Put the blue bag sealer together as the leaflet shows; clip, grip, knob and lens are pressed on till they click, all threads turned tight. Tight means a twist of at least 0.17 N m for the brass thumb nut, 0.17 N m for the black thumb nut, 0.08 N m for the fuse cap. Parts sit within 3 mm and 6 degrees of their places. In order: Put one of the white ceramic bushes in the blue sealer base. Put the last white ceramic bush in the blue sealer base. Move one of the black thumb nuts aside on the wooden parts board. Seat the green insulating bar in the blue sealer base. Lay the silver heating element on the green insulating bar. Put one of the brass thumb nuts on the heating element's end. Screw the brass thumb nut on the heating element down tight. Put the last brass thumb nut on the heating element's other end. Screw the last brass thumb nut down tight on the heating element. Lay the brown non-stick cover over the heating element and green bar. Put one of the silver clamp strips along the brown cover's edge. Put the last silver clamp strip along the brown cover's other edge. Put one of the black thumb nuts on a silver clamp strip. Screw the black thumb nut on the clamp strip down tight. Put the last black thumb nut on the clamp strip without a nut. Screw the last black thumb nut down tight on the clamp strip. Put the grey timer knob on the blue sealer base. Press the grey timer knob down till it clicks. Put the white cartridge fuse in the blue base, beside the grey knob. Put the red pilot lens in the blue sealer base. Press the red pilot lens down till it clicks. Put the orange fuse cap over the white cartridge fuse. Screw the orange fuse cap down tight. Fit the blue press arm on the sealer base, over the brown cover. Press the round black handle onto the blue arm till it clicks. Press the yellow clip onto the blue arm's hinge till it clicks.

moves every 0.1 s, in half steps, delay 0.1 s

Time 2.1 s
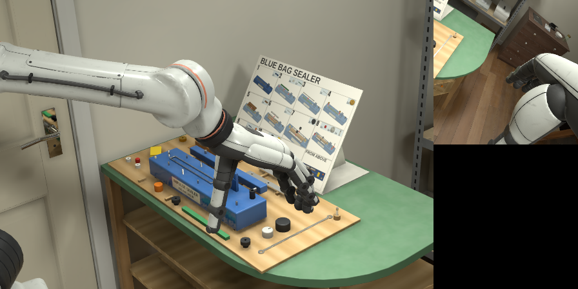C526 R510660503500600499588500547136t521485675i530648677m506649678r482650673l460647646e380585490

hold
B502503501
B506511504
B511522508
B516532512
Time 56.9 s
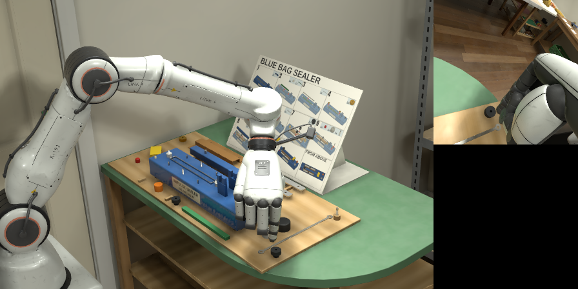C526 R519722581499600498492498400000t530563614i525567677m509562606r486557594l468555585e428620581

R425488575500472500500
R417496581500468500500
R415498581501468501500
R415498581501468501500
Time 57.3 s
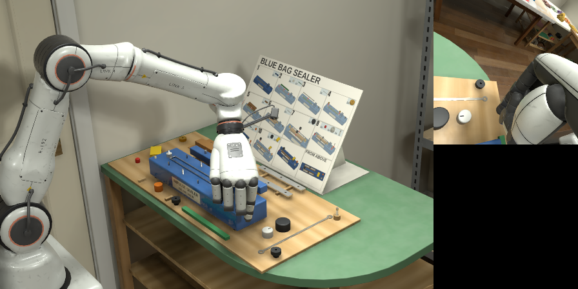C526 R504718596500600498512498401000t530563614i525567677m509562606r486557594l468555585e414613581

R416498583501468501500
R414498584503468503500
R414498584503468503500
R414498584503468503500
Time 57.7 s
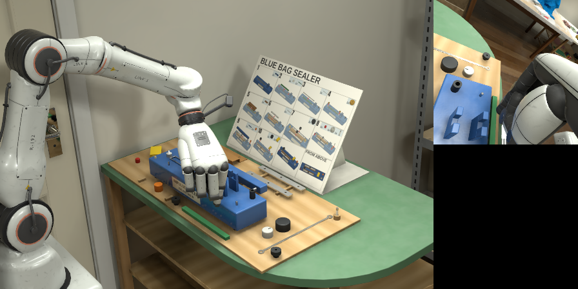C526 R486718614501600498536498407000t530563614i525567677m509562606r486557594l468555585e401609581

R420500579503470503500
R430500569503474503500
R448508552503480503500
R465520536503486503500
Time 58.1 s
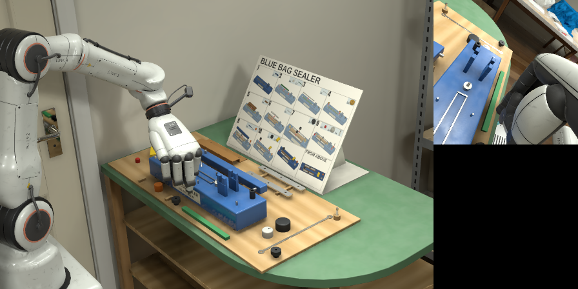C526 R468718631501600498556498417000t530563614i525567677m509562606r486557594l468555585e394608580

R481528518503492503500
R494526506
R500516500
hold
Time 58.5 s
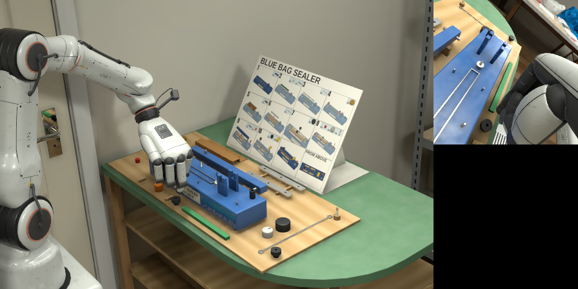C526 R463724637500600499562499421000t530563614i525567677m509562606r486557594l468555585e394608583

R500500497
hold
hold
hold
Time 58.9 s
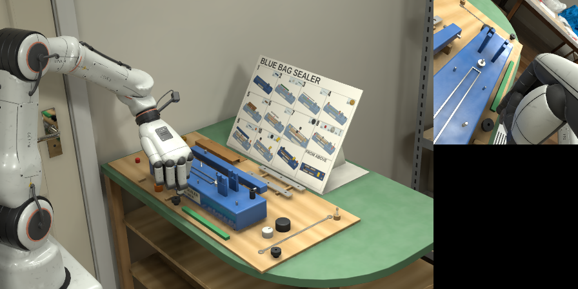C526 R463724637500600500562500421000t530563614i525567677m509562606r486557594l468555585e394608583

hold
R501500499
hold
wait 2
R500510497
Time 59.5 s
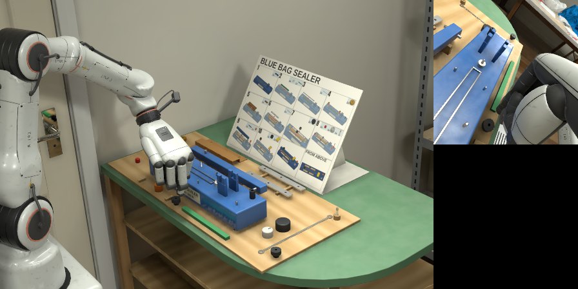C526 R463725637500600500562500421000t530563614i525567677m509562606r486557594l468555585e394608583

R499524499
R499530499
R500528500
R499522499
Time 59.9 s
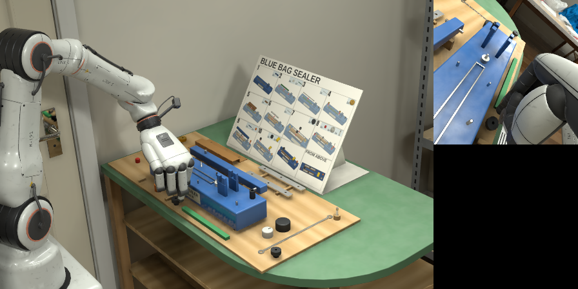C526 R463731637499600499562500421000t530563614i525567677m509562606r486557594l468555585e396609586

R499516499
R500510497
R500508497
hold
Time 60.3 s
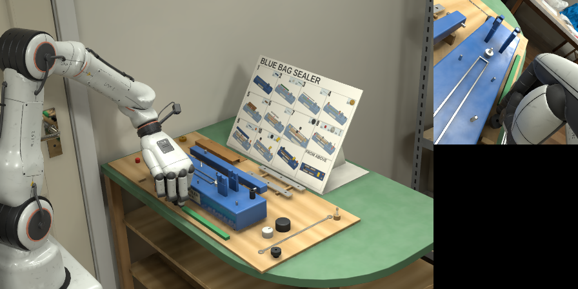C526 R463734637499600500562500421000t530563614i525567677m509562606r486557594l468555585e397610587

hold
hold
R503500494
R506500492
R509498486
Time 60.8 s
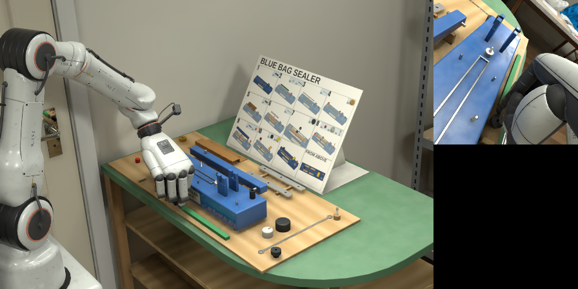C526 R463734636499600500562500421000t530563614i525566676m509562606r486557594l468555585e397610587

R510498482i499502501
R516498476
R520498472
R522500468i500501500
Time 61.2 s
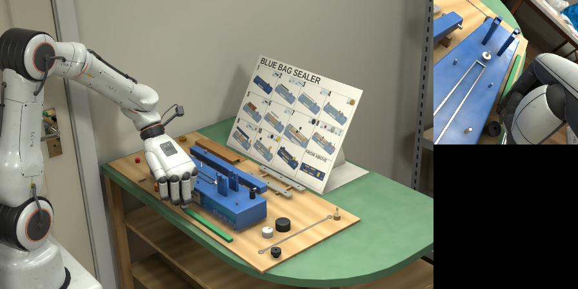C526 R466734632499600500562500421000t530563614i525566676m509562606r486557594l468555585e397609585

R522500468i500502501
R522500468
R521500469i499503501
R522498468i499501500
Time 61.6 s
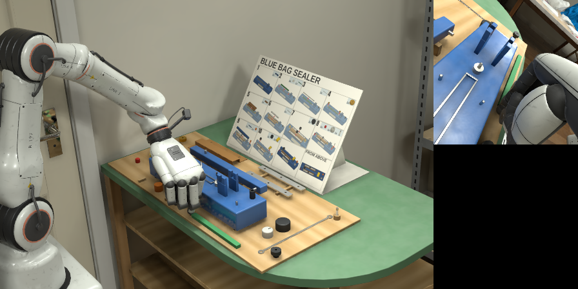C526 R471734627499600500562501421000t530563614i525567676m509562606r486557594l468555585e397609583

R523498469
R519500474i500499500
R515500478i500500501
R512498483i500498500
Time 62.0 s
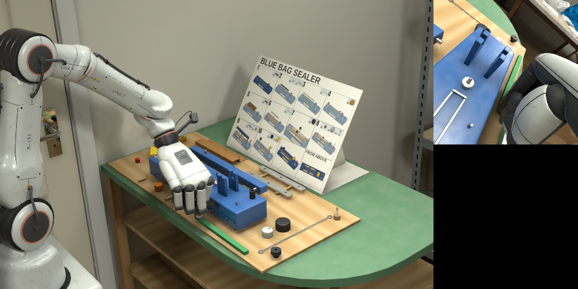C526 R476734620499600500562501421000t530563614i525566676m509562606r486557594l468555585e398608580

R507498487i500502501
R503494494
R499490499i499503501
R499476501i499502501
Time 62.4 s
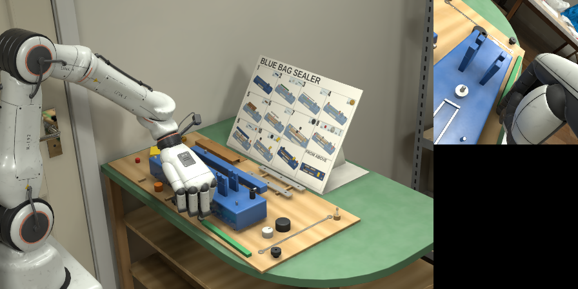C526 R477733618499600500562500421000t530563614i525567677m509562606r486557594l468555585e397608579

R500464497i500501500
R504460490
R510466482i500501500
R518474478
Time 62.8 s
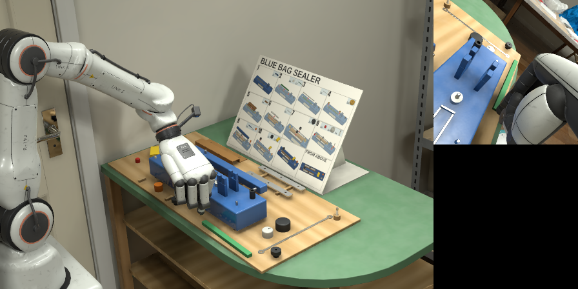C526 R478726617500600500562500421000t530562614i525566676m509562606r486557594l468555585e394607575

R519484474
R515490478
R510492485
R504496493
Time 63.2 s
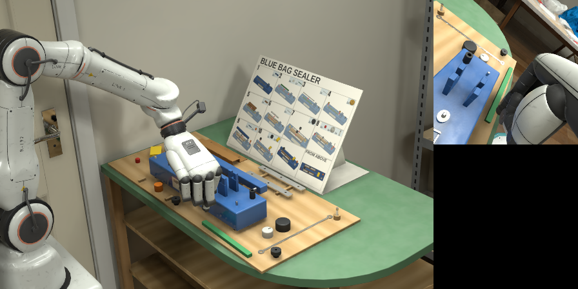C526 R481723613499600500562501421000t530562614i525565676m509562606r486557594l468555585e394607573

hold
hold
hold
hold
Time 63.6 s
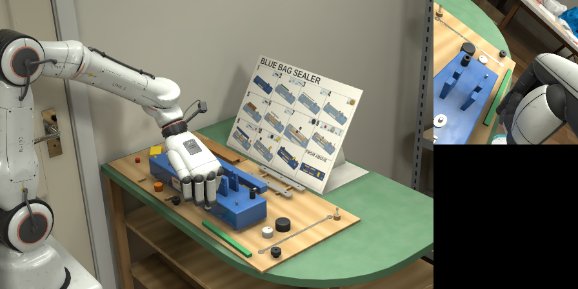C526 R482723612499600500562500421000t530562614i525565676m509562606r486557594l468555585e394607573

Rt499501510i498514504
Rt497490540i496541507
Rt493457560i495562504
Rt493431548i498560499l501501500
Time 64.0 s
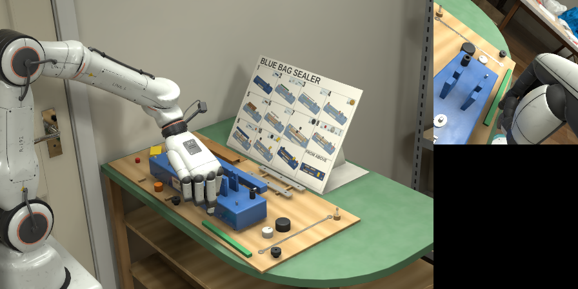C526 R482723612499600500562500421010t527550656i521602683m509562606r486557594l468555585e394607573

Rt495435519i500544494
Rt498465500i501526494l501500500
Rt499486497l501500500
hold
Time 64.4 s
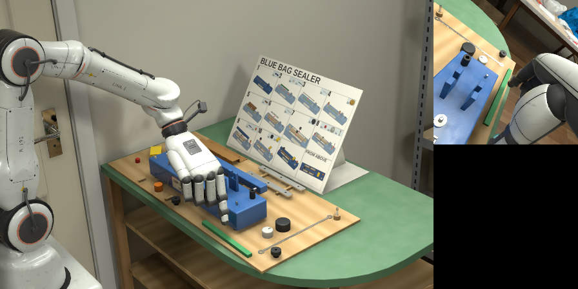C526 R482723612499600500562500421096t521487676i521646677m509562606r486557594l469555585e394607573

hold
hold
R499496499t500508501i500496501
R499494499t500514501i500490501
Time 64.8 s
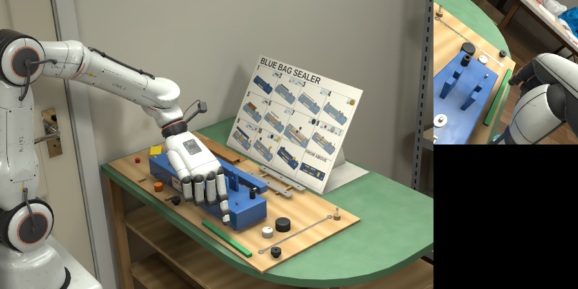C526 R482723612499600500562500421099t521485675i521647677m509562606r486557594l470555585e394607573

R501492499t500516501i500487501
R501494499t500513500i500490499
Rt500513500i500490499
R500498497500498500500t500514500i500488500
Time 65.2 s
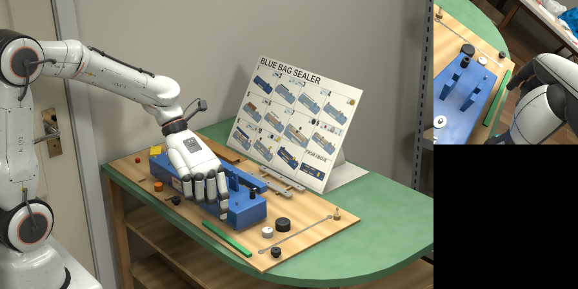C526 R482721612499600500562500421072t521504676i522631678m509562606r486557594l470555585e393606573

R502498496500494500500t500514500i500486500
R502498496500490500500t500511497i500486498
R503500494500486500500t500509493i500488491
R504500490500484500500t500509486i501488483
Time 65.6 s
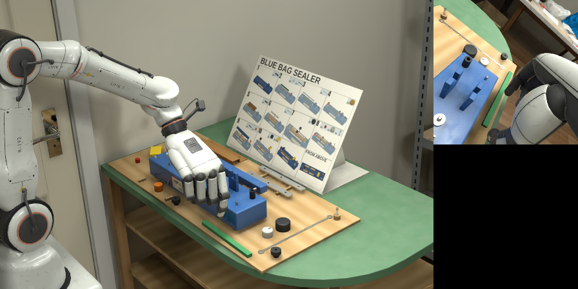C526 R482721612499600499567500426043t521522673i522611674m509562606r486557594l470555585e392606571

R506498489501482499500t501507486i502489482
R506498489500478497500t501503492i502490489
R507498487499474499500t502506492i502490496
R509498486500472500500t502511494i501494499
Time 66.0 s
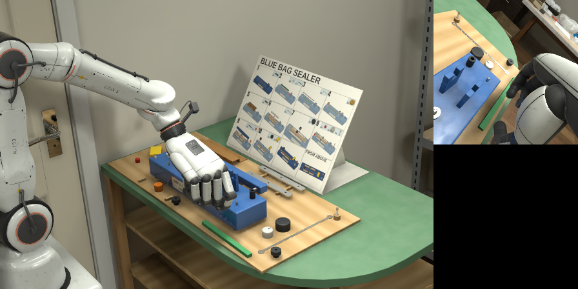C526 R484721610500600499577500436030t523529660i524598657m509562606r486557594l470555585e389606568

R509498486501472499500t501511495i500494499
R509500486500470497500i500495500
R509498486500470497500t500504500
R509498486500470500500t500501500
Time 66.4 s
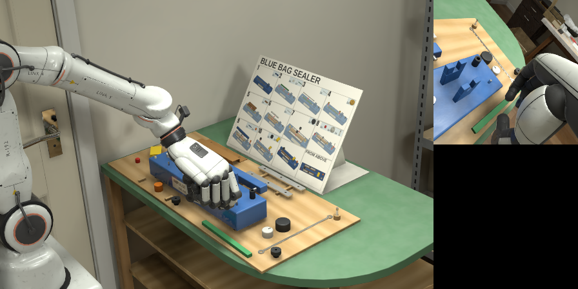C526 R486722607500600499590500457013t524541655i525590657m509562606r486557594l470555585e383605563

R509498486500470500500t500501500
R509498486500472497500t500498500
R509498486500470497500t500501499i500497499m500500498r500500499l500500499
R509498486501470499500t500502500i500499500m500501500r499500500l501500500
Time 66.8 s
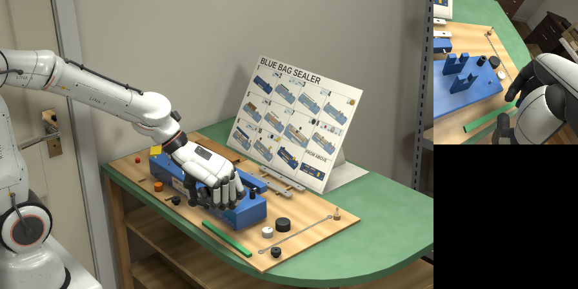C526 R488722605500600499597499476013t524541655i525590657m509562606r486557594l470555585e379605561

R510500485500470500500i500498499m500501500
R509500486500470500500i500501500m500500501r500500501
R510498488501470499500
R509498486501472499500
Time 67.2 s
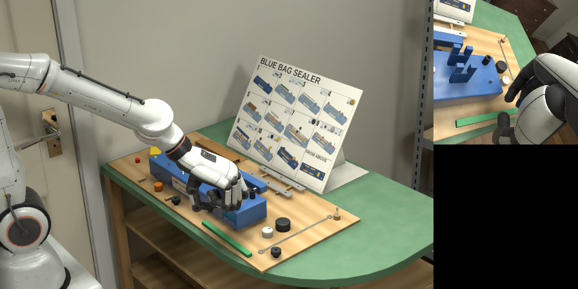C526 R490722602501600500600499503011t524544655i525589657m509562605r486557594l470555585e375606560

R509498486501474499500
R507498487501474499500
R507500487500476500500
R507500487500476500500
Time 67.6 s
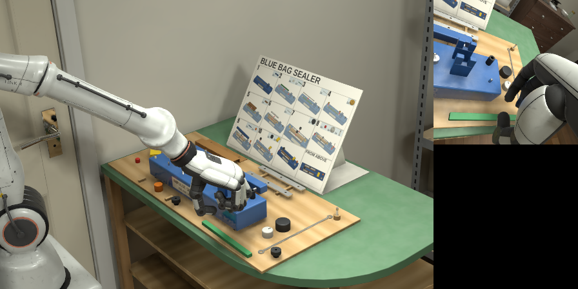C526 R492721599501600500598499519011t524544655i525589657m509562605r486557594l470555585e375606560

R507500490500476500500
R507498490501478499500
R507498490501478499500
R507498490500476500500
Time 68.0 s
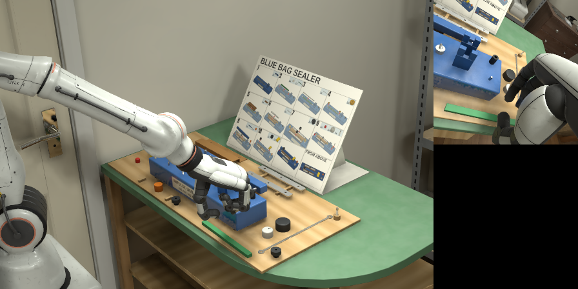C526 R494721596502600500593498537011t524544655i525589657m509562605r486557594l470555585e377606562

R507502490500476500500
R507506490501478499500
R506508492501480499500
R504512493500484500500
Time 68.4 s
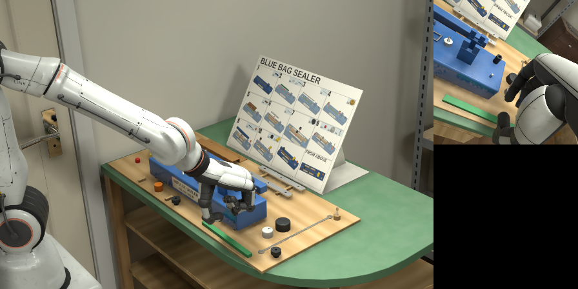C526 R496722595502600500586498551011t524544655i525589657m509562605r486557594l470555585e380605563

R503518494500488500500
R503522494500490500500
R502524496
R501520499500498500500
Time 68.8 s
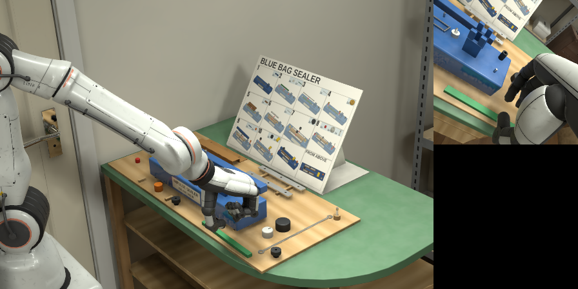C526 R497727593502600500581499558011t524544655i525589657m509562605r486557594l470555585e387605563

R499518499
R499512499
R497508500
R499504501
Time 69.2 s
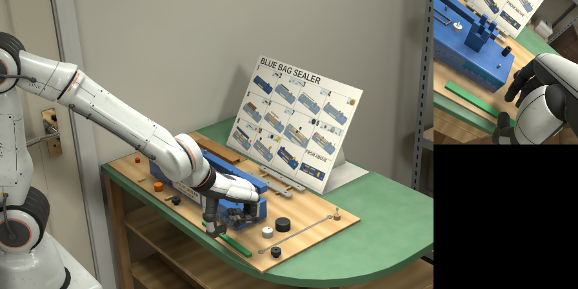C526 R496730593501600500581499559011t524544655i525589657m509562605r486557594l470555585e389606564

hold
hold
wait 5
R500514500
R500528500
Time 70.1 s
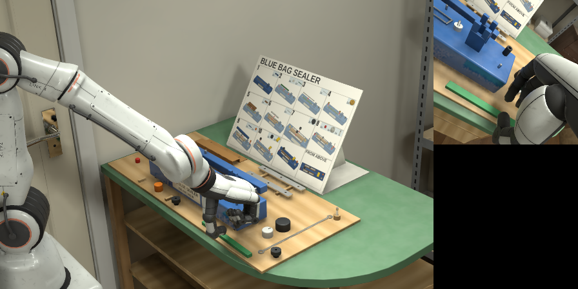C526 R496731594502600500581499559011t524544655i525589657m509562605r486557594l470555585e390606564

R500532500
R500526500501500499500
R499522499
R499516499
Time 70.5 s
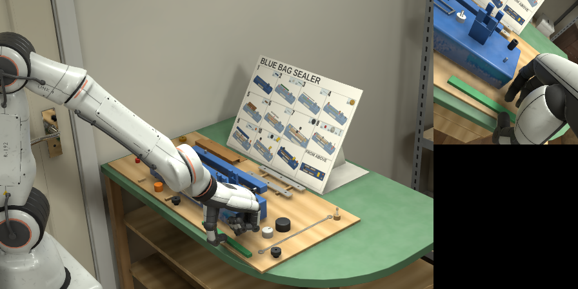C526 R496737594501600500581499559011t524544655i525589657m509562605r486557594l470555585e394606564

R497510500
R499506501
R500502500
hold
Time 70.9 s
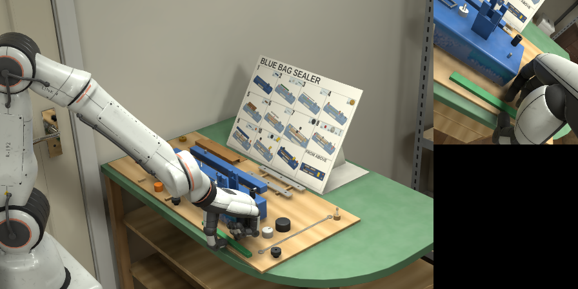C526 R496740594501600500581499559010t524544655i525589656m509562605r486557594l470555585e396606564

hold
Rt500505500i500496500
hold
Ri500495500
Rt500503500i500495500
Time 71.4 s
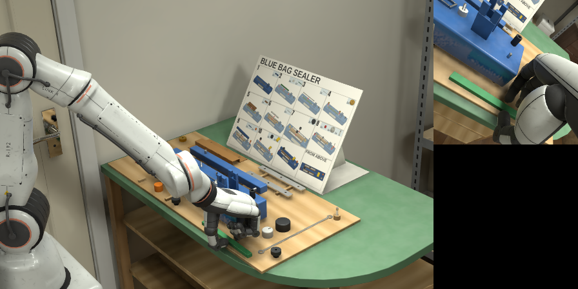C526 R496740594502600500581498559005t524548655i525586656m509561605r486557594l470555585e396606564

hold
Rt500503500i500495500
Rt500503500i500495500
Rt500500499i500498499
Rt501505497i501495497m500500497r500501497l500501497
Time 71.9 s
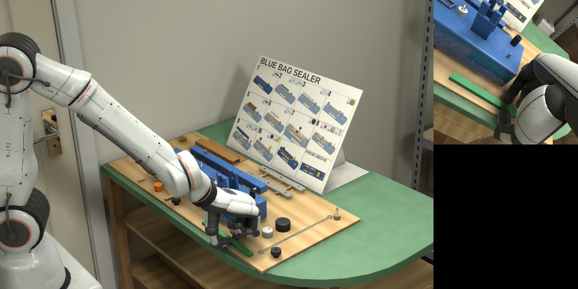C526 R497739594502600500581498559001t524550655i525583657m509561605r486557594l470555585e396606564

Rt502509495i502491495m500500495r500500496l501500496
Rt502511495i502490495r500500496l501500496
Rt502511495i502489495m500500495r500500496l501501496
Rm500500496r500500496l501501496
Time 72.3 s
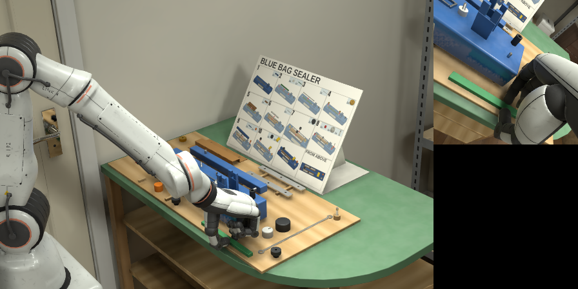C526 R496740594502600500581499559000t524551654i526581656m509562600r486557590l470556581e396606564

Rt501511495m500500496r500501496
Rm500500496r500501496l500501497
R500494500m500500496r500501496l500501497
R500486500m500500496r499501496l500501497
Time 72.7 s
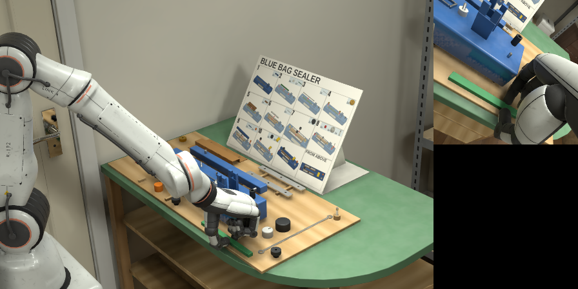C526 R496740594502600500581499559000t524551654i526581656m509562595r486558584l470557576e395606564

R500470500m500501496r499501497l500501497
R497454500
R496438504m500502498r500502498l500501498
R495426513
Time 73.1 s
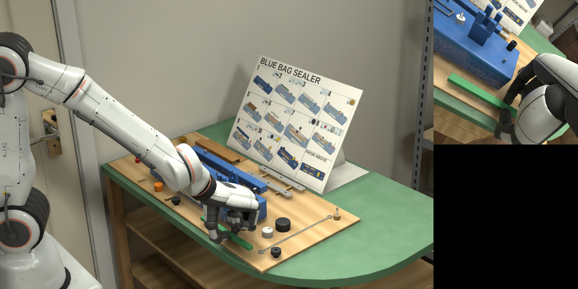C526 R496734594502600500581498559000t524551654i526581656m509563590r486558581l469559573e391606564

R491420528
R483420552r499502499
R477430572501498501500
R470442587
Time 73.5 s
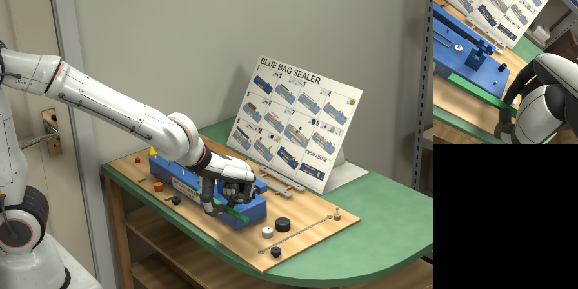C526 R494715602503600501581498559000t524551654i526581656m509564589r486561579l469559572e377606562

R467458595
R466476598501498501500
R466492598
R468496600
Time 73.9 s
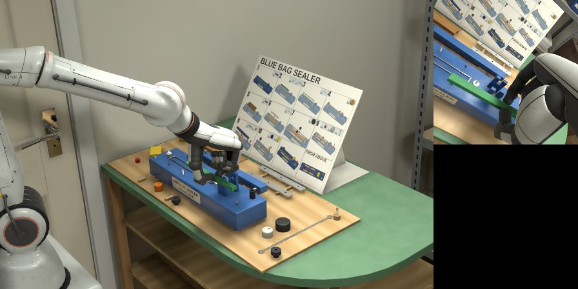C526 R488708620502600500580498560000t524551654i526581656m509564589r485561579l469559572e374606560

R466498598503498503500
R465500597
R468508591
R470522584
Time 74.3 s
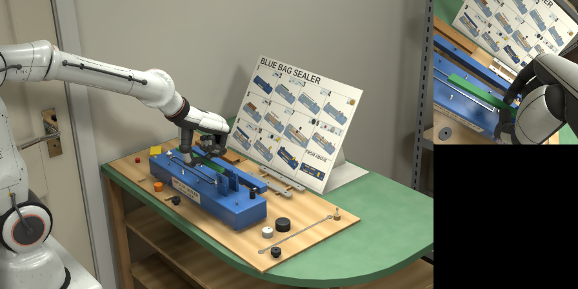C526 R480708644501600500579499561000t524551654i526581656m509564589r485561579l469559572e381605561

R477538569
R482554548
R491556525504498502500
R496542507
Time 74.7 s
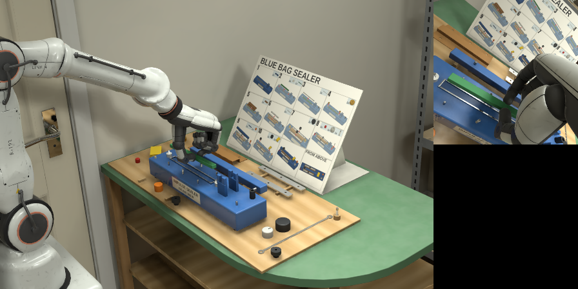C526 R475715657501600501579499561000t524551654i526581656m509564589r485561579l469559572e386606566

R500524497
hold
hold
hold
